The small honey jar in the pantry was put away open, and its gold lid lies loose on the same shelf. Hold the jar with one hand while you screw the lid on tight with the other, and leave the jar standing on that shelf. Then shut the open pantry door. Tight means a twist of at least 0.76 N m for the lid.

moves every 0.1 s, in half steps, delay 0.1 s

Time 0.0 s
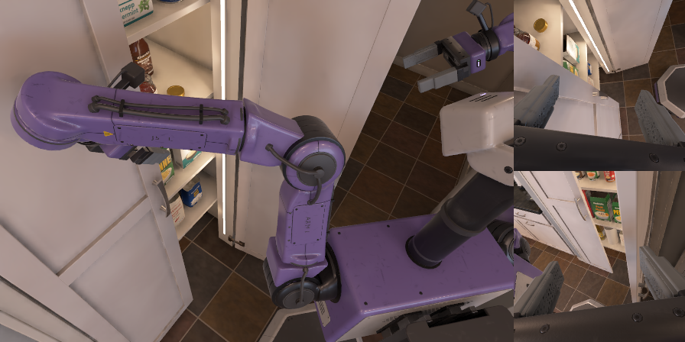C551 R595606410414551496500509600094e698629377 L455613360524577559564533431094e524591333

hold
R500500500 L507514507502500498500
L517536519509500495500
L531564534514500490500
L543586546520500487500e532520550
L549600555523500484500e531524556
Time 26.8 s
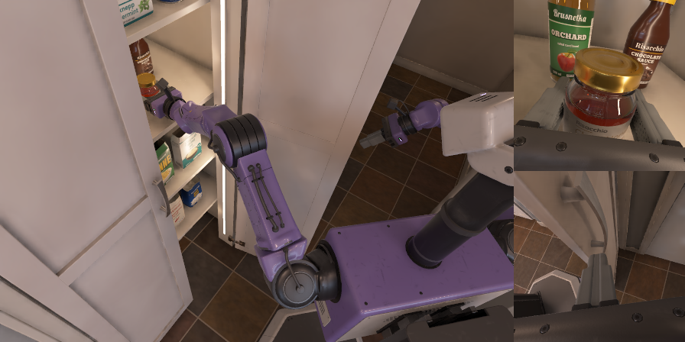C551 R598689433430571506511503599000e703647379 L422669462426511566567500574072e498618363

L500504498498500500516
hold
hold
hold
R500500500 L512496490
L531492473
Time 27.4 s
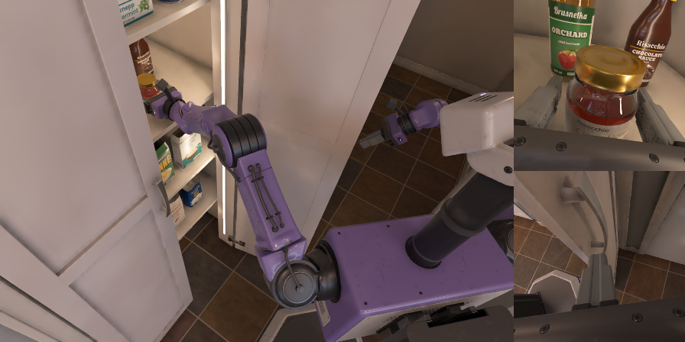C551 R598690433430571506511503599000e703647379 L422669462426512566567500575088e498618363

L557490449500500498500
L582490427499498496500e548432456
L596498413495494491500e563426450
L601512406488490486500e574432450
L602530404483486479500e571440451
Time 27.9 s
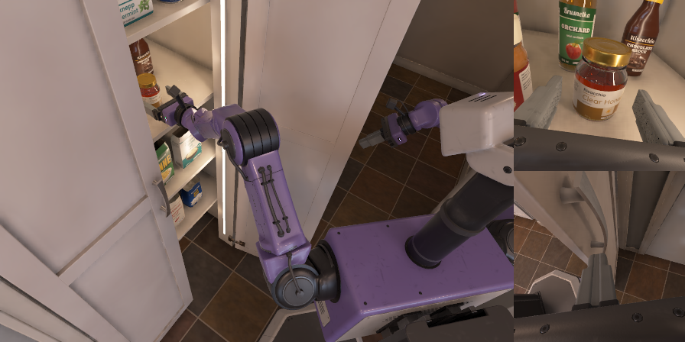C551 R598690433430571506511503599000e703647379 L434668451426514566566500575088e505608357

L602544404480484474500e567448451
L597560407479486470500e554460455
L592576412479490468500
L581596421479496466500
L569616431483504467500
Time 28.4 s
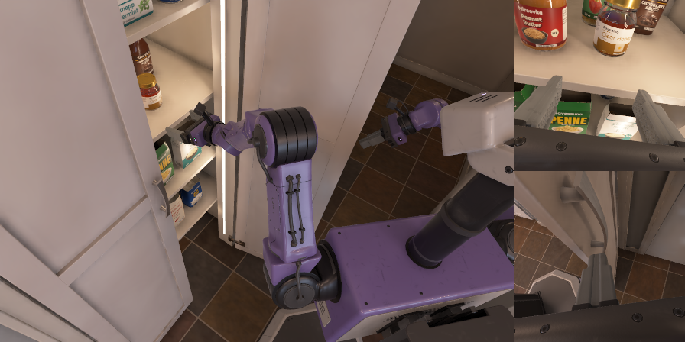C551 R598690433430571506511503599000e703647379 L455677432425535556559498581088e518597347

L555630442486510465500e447510501
L545638451490514466500e427524514
R496500513500496500500 L538640456490514466500e414536518
R490504533500488502500 L534640455491516468500
R482506560500478502500 L531636449491516470500e380562504
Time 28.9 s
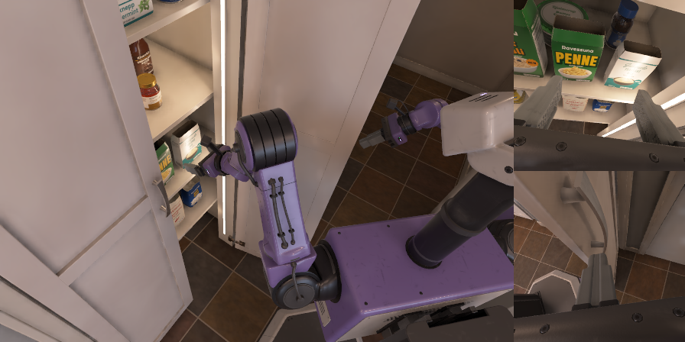C551 R598690433430571505511503599000e703647380 L467703419439557555563492577088e507600347

R472508582501468504500 L525632439490516474500e375570495
R456510592501462506500 L517626426488516478500e372578478
R442512587501460506500 L511618415487514482500e389576475
R425512570501458506500 L502606403486514485500e408568470
R408510551503458507500 L496594392486512489500e431558474
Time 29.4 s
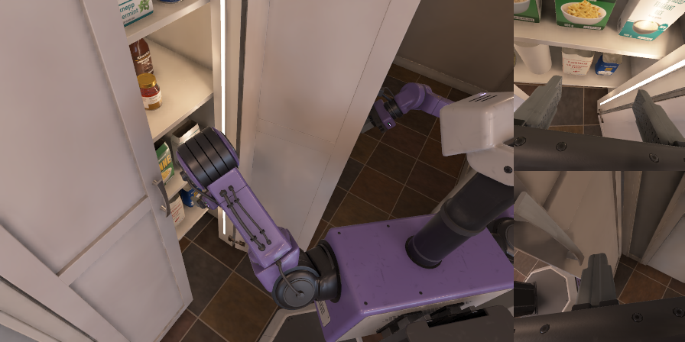C551 R591691449429569490489503599000e688648393 L472731406457571556569486571088e482614345

R393512532503458509500 L488582382485510495500e446548472
R383512518503460509500 L481572375484510501500e456542474
R386512505501464506500 L473564372485508506500e464538475
R394508494501472504500 L470556369485508507500e468534476
R405506484502482502500 L468552369485506507500e471536479
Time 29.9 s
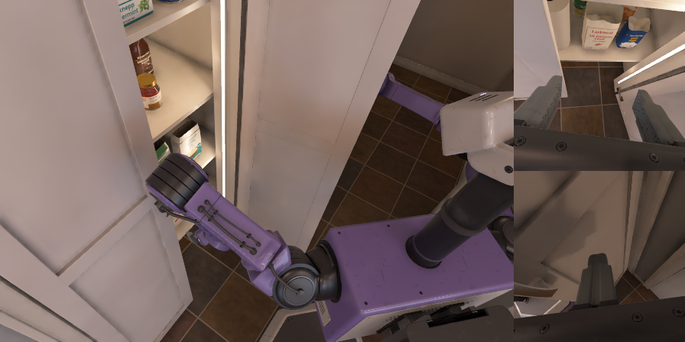C551 R570694456431566469460501591000e657652406 L469748382464578551574491567088e470625340

R415502475 L468550369484508509500e471538481
R426500473502496500500 L467550371484508509500e472544483
R437500475 L469548375484506509500e472546483
R455500480 L472542390486506508500e475544481
L477534409489504506500e479536482
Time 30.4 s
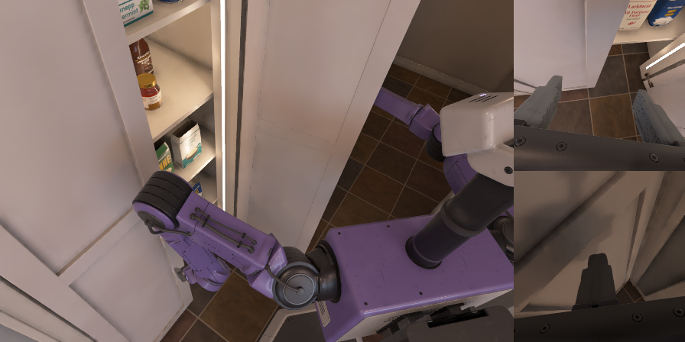C551 R551695451434565463452500587000e639654406 L462760352461581544578504563088e463635335

R491500494 L484522438e486526487
L494512466
L498504487498500502500
hold
hold
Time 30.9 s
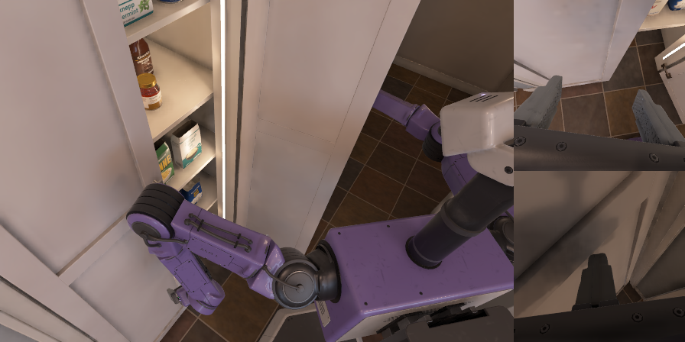C551 R549695450434565463452500588000e639654406 L460764342460582541579508561088e461639333

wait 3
R502500500
hold
R502500500
hold
hold
R496498489
R490498476500502500500
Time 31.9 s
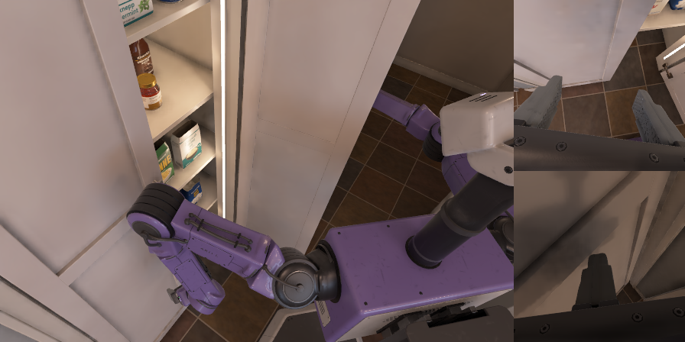C551 R549695450434565463452500588000e639654406 L459764342460582541579508561088e461638333

R482498460500506500500
R480498450502512500500
R470498438500516500500
R457498420500520502500
R445498409497524504500
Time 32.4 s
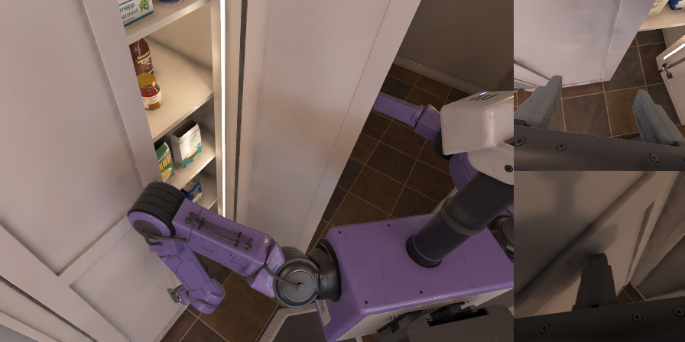C551 R546695442431566469459499591000e649652406 L460764342460582541579509561088e461638333

R433498407497526506500
R422498411497526508500
R415498418496526510500e482476497
R407500427496526511500
R402500434496524513500
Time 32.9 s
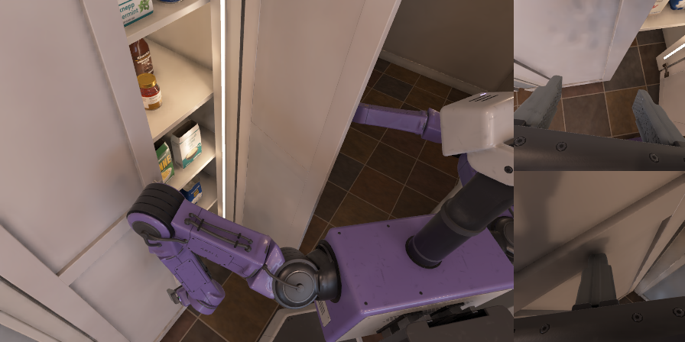C551 R531695425423562483477499597000e650648405 L460764342460582541579509561088e461638333

R394500445495524517500
R388500454497522520500
R384500466498522522500
R380500477498520524500
R380500489500520526500
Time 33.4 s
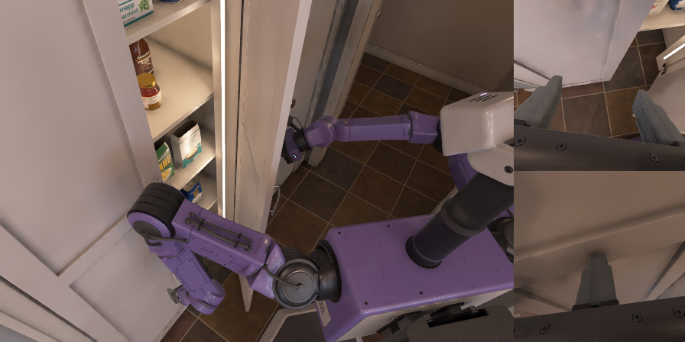C551 R511694416415553494493500600000e638645404 L460764342460582541579509561088e461638333

R378500501501520531500
R384502516503520531500
R388502523502518533500
R406500528503514529500
R424500530502512527500
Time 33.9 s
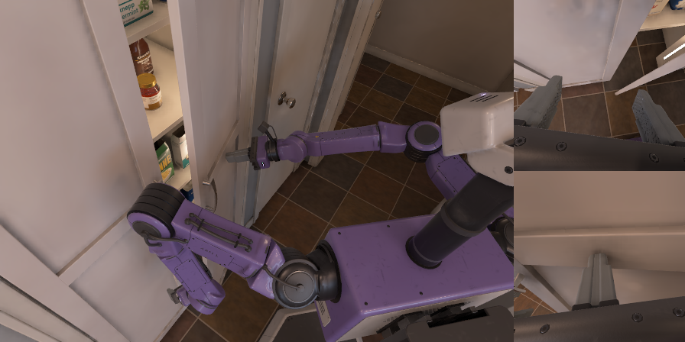C551 R487695417406535507507500600000e618651399 L459764342460582541579508561088e461638333

R444498529503508521500
R464500522502506514500
R499500504
R534502479501502504539e523432518 Le500500500
R562504458e542382526
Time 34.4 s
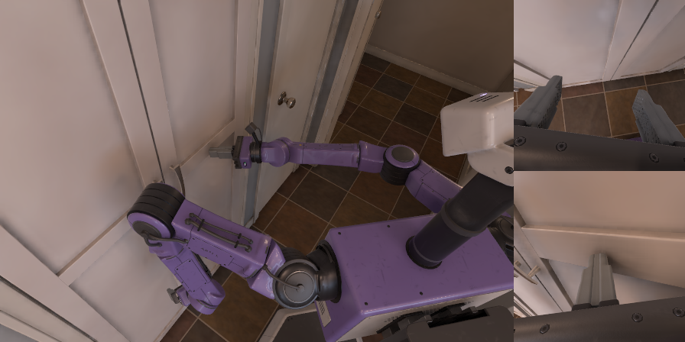C551 R477694421403521512513500599000e611665396 L460764342460582541579508561088e461638333

R582504449500502500540e549378521
R581504453498502498527
R567502463
R541504477
hold
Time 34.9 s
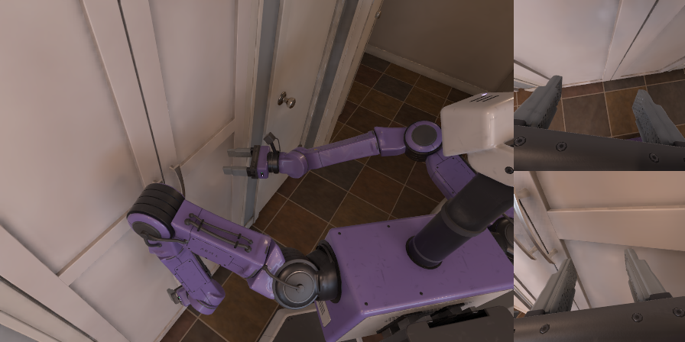C551 R490694412403520513514500599060e619647399 L460764342460582541579508561088e461638333

hold
hold
hold
hold
hold
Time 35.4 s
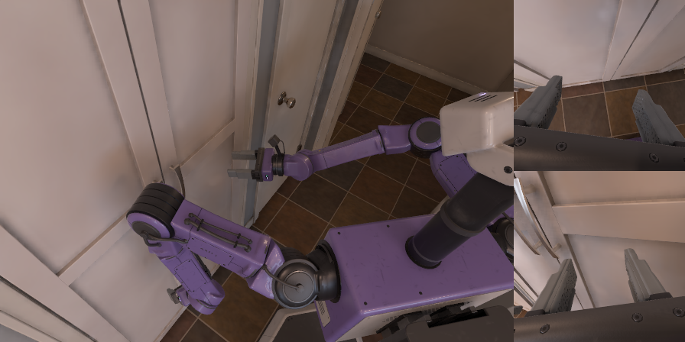C551 R492695411403521513513500599060e620645399 L459764342460582541579508561088e461638333

R498498500
hold
hold
hold
hold
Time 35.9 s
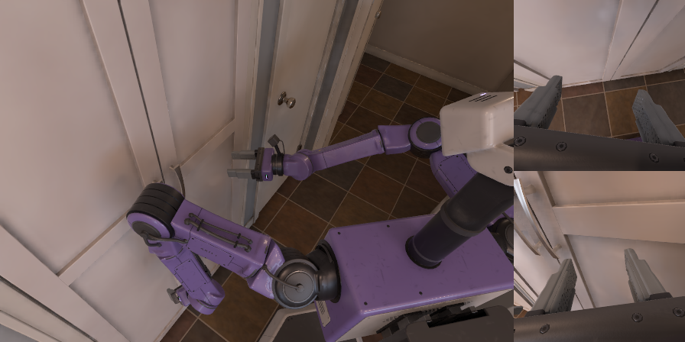C551 R492695411403521513513500599060e620645399 L459764342460582541579508561088e461638333

hold
hold
hold
hold
hold
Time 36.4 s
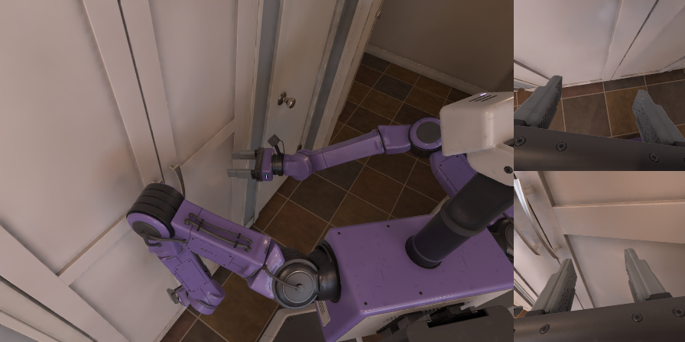C551 R492695411403521513513500599060e620645399 L459764342460582541579508561088e461638333

done
